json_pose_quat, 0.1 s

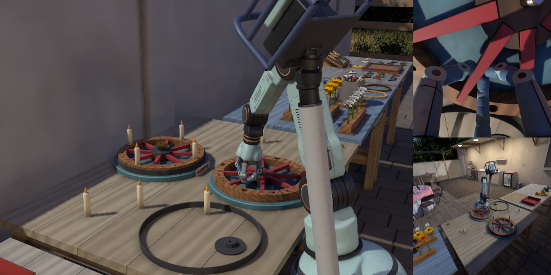R 305 -212 54, 10 0 -100, -92 38 -9, 11, tips 0 -18 147, 8 7 144, -9 7 144. Base. Camera -299 1152 753, 46 -82 -34, -87 -49 1
{"arm": {"position": [0.305, -0.212, 0.054], "rotation": [0.041, -0.557, 0.829, -0.026], "gripper": 0.011, "thumb": [0.000, -0.018, 0.147], "index": [0.008, 0.007, 0.144], "middle": [-0.009, 0.007, 0.144]}, "base": [0.000, 0.000, 0.000]}

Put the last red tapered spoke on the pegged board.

{"arm": {"position": [0.306, -0.211, 0.050], "rotation": [0.027, -0.557, 0.829, -0.037], "gripper": 0.000, "thumb": [0.000, -0.008, 0.142], "index": [0.006, -0.001, 0.141], "middle": [-0.008, 0.002, 0.142]}}
